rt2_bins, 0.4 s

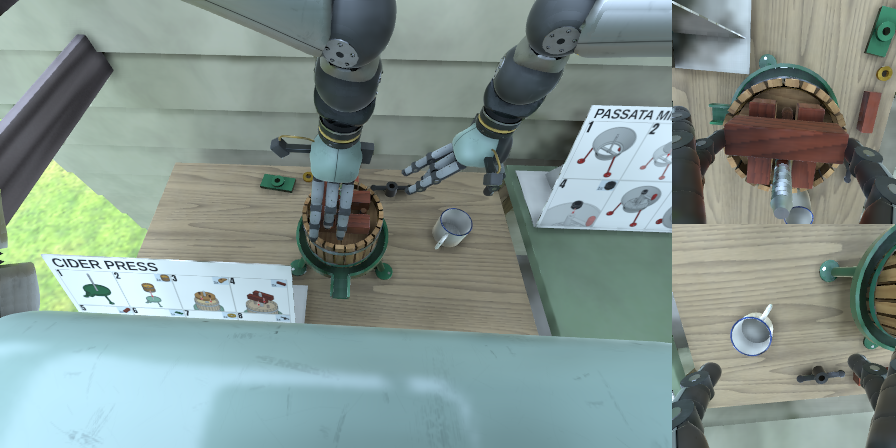R 466 -227 235, -8 3 -100, 1 100 3, 117, tips 0 -68 145, 23 99 132, 0 66 147, -23 103 129. L 412 28 269, -2 11 -99, 100 1 -2, 102, tips 0 62 145, 23 -87 141, 0 -58 148, -23 -78 145. Base. Camera 120 1 697, 48 2 -88, 5 -100 0

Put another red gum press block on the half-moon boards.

0 128 128 128 128 128 128 18 128 128 128 128 128 128 128 128 128 128 128 128 128 129 119 128 128 128 79 128 128 128 128 128 128 128 128 128 128 128 128 128 128 128
